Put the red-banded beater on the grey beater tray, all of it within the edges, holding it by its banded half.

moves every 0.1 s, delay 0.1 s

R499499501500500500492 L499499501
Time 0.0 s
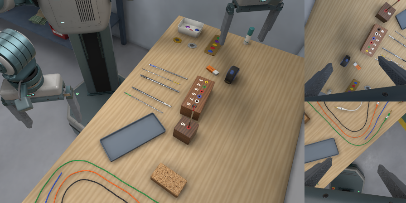C555 R433643337500600500401500485128e358589376 L578627408500600500401500485128e573571492

R501503501498499499500
R504510502495497497491
R510522504490494494500
R518534507485491492492 L498498501
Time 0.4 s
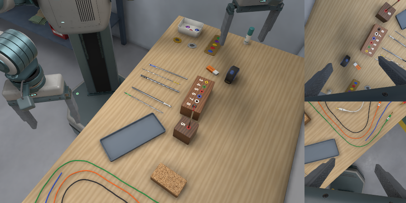C555 R435646337503600495402502482111e355590375 L578627407500600500401500485128e573571492

R527541511483489491500
R536542515482488490492
R546536519481488489500
R553529523481487489492
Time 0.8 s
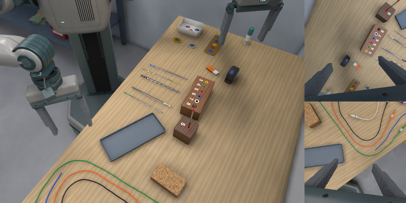C555 R444659340513597478405506471095e352595374 L578627407500600500401500485128e573571492

R558520526481487489500
R561512528481487489491
R562504528481488489500
R563499528481488489492
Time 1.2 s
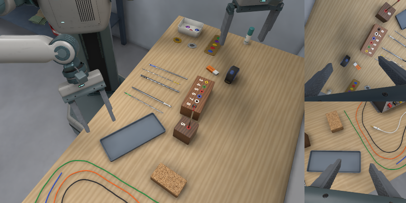C555 R466666350531585458412509453078e361601372 L578627407500600500401500485128e573571492

R563496527481488489500
R563495526481488489492
R564494525481488489500
R564494525481487489492
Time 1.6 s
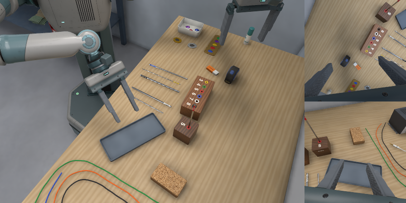C555 R488665358547570446421508440062e375605373 L578627407500600500401500485128e573571492

R565494523481487489500
R565493521481488489492
R564494516484490491500
R562495511488493494492
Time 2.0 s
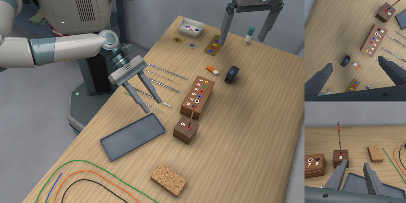C555 R511664366563551441431502428046e391611375 L578627407500600500401500485128e573571492

R552497504493496496500
R537497498
R521498494
hold
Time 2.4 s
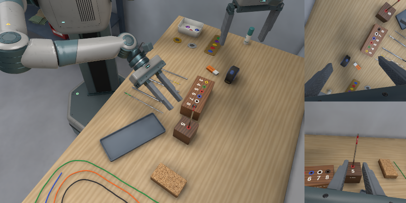C555 R526663366566546441433500426038e402614379 L578627407500600500401500485128e573571492

hold
hold
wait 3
R498498501
R497498502
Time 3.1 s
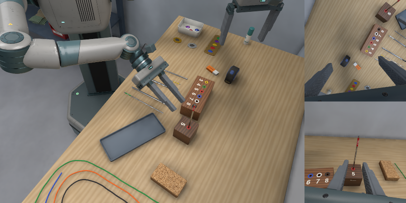C555 R527663365566546441433500426038e403614379 L578627407500600500401500485128e573571492

hold
hold
hold
R500499500
R502498498
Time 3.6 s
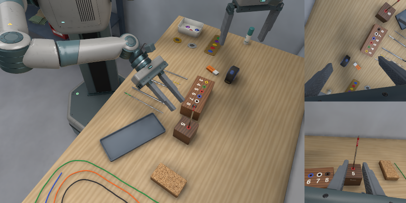C555 R526663365566546441433500426038e403614379 L578627407500600500401500485128e573571492

R505498496
R511498491
R517499486499499500500
R520499482
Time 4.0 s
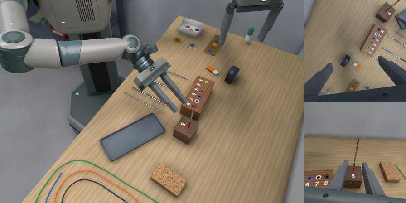C555 R530663363566546441433500425038e405614380 L578627407500600500401500485128e573571492

R521499481499499500486
R517498485
R511498490
R505498495
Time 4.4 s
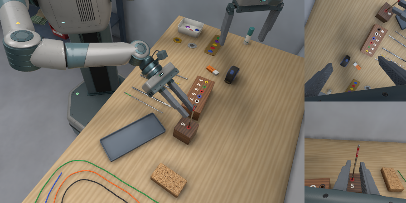C555 R537663357567545441434499425024e409615382 L578627407500600500401500485128e573571492

hold
hold
R499499501500500500475
hold
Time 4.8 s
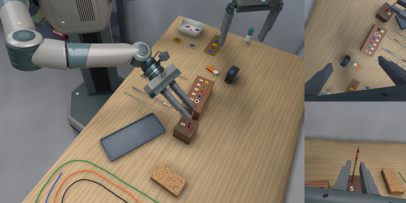C555 R537663356567545441434499425016e410615382 L578627407500600500401500485128e573571492

hold
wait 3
R499494501
R499489501
R498478501
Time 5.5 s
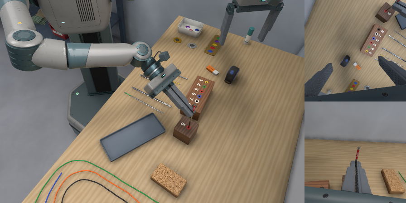C555 R537662356567545441434499425004e410614383 L578627407500600500401500485128e573571492

R498470501
R498464501
R499463501
R499470501
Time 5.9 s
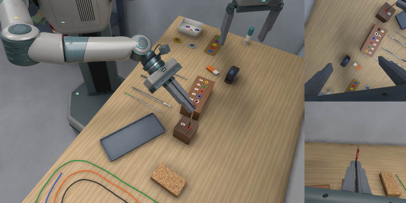C555 R537653356567545441434499425004e409607383 L578627407500600500401500485128e573571492

R499478501
R499487501
R499493501500500499500
R498497501
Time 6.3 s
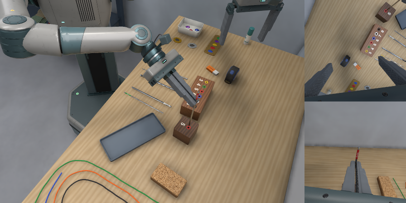C555 R537646356567545441434499425004e409603384 L578627407500600500401500485128e573571492

hold
hold
hold
R496499500503503500500
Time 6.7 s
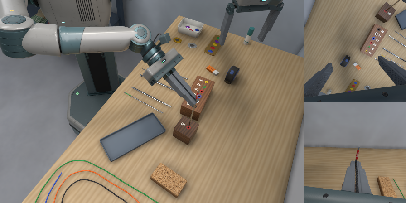C555 R537646356567545441434500425004e408604383 L578627407500600500401500485128e573571492

R492498500506506500500
R487498500511510499500
R482498500515512498500
R478499500517514498500
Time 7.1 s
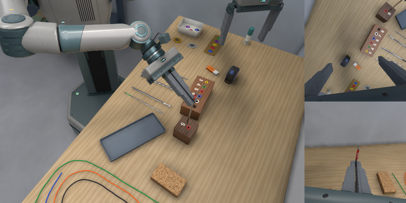C555 R534646356562551440427508432004e408603383 L578627407500600500401500485128e573571492

R476500500518515499500
R475501499518516499500
R475502499518516499500
R475503499518515498500
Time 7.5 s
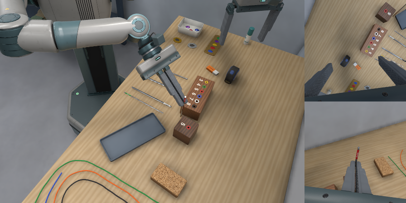C555 R526646355552563442417522449004e406602383 L578627407500600500401500485128e573571492

R474504499518515498500
R473505499518515498500
R472506499518515499500
R472507499518515499500
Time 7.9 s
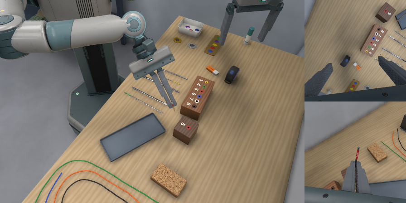C555 R517648354544573448410533471004e403603381 L578627407500600500401500485128e573571492

R472508499518515499500
R472510499518516498500
R471510498518516498500
R471512498518516498500
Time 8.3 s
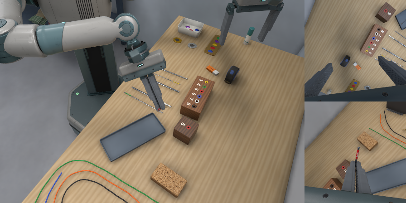C555 R508652354536583458408538495004e399605379 L578627407500600500401500485128e573571492

R471513498518515499500
R471514498518515499500
R472515498518515498500
R472517498518515498500
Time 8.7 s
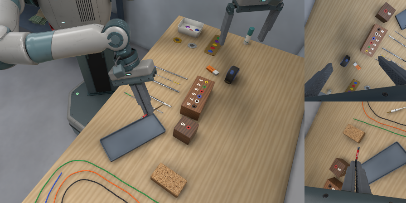C555 R499657352531590470410538520004e393609376 L578627407500600500401500485128e573571492

R472519498518515498500
R473520498518515499500
R474521498518515499500
R475522498518515498500
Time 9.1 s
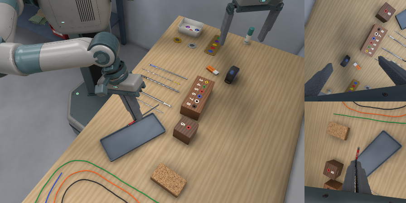C555 R490664351529595485416533544004e387615374 L578627407500600500401500485128e573571492

R476524498518515498500
R477526498518515498500
R479527498518515499500
R481529499518515499500
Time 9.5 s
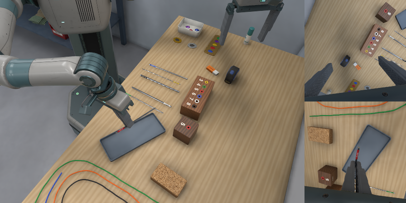C555 R482673350529596500426523564004e382624372 L578627407500600500401500485128e573571492

R483531499518515498500
R487533499518515498500
R490534499518515498500
R493530499515513498500
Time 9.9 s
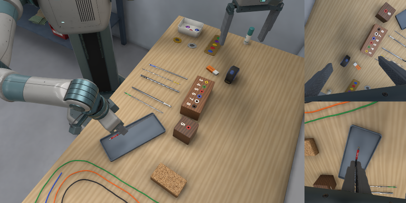C555 R478684350532593515439508579004e378633372 L578627407500600500401500485128e573571492

R495524500511510499500
R497514501506506499500
hold
hold
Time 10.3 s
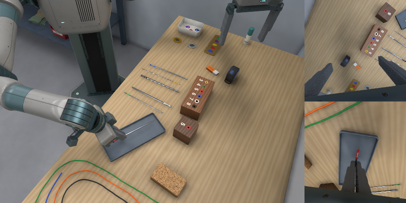C555 R477690349535591522447500585004e377638373 L578627407500600500401500485128e573571492

hold
R499502501500500500500
R499505500
R500511500
R500515499
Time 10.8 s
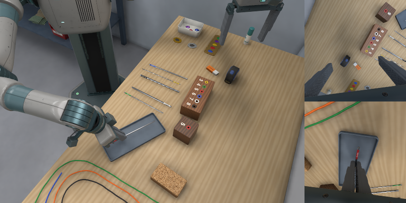C555 R477691349535591522447500585004e377639373 L578627407500600500401500485128e573571492

R500515500
R499512500
hold
hold
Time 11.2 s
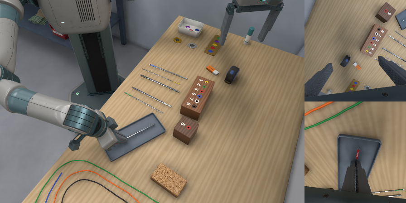C555 R477697349535591522447500585004e378642373 L578627407500600500401500485128e573571492

R498500501500500500500
R499499501
hold
hold
R499499501500500500518
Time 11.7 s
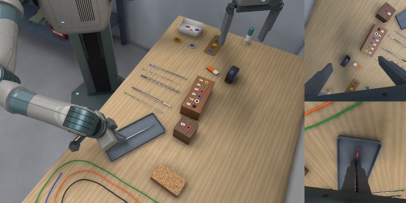C555 R477697349535591522447500585004e378643373 L578627407500600500401500485128e573571492

hold
hold
hold
R499495501500500500508
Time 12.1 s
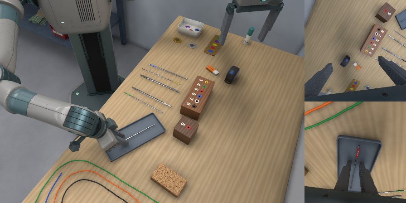C555 R477697349535591522447500585022e378643373 L578627407500600500401500485128e573571492

R499490501
R498478502
R497465504
R496454507
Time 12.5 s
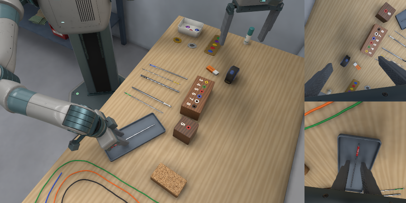C555 R477693349535591522447500585030e377639373 L578627407500600500401500485128e573571492

R495449510
R495453512
R495464511
R496478509
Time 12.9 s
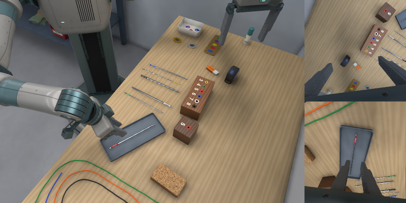C555 R476677352535591522447500585030e375631371 L578627407500600500401500485128e573571492

hold
hold
R499498501
hold
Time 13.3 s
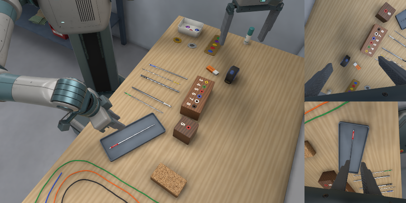C555 R475674353535591522447500585030e375630371 L578627407500600500401500485128e573571492

hold
hold
hold
hold
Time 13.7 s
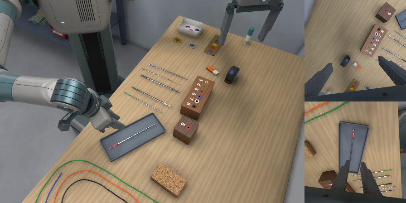C555 R475673353535591522447500585030e375630371 L578627407500600500401500485128e573571492

hold
hold
hold
hold
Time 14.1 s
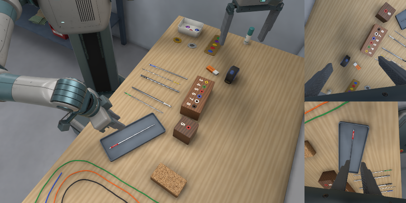C555 R475673353535591522447500585030e375630371 L578627407500600500401500485128e573571492

done
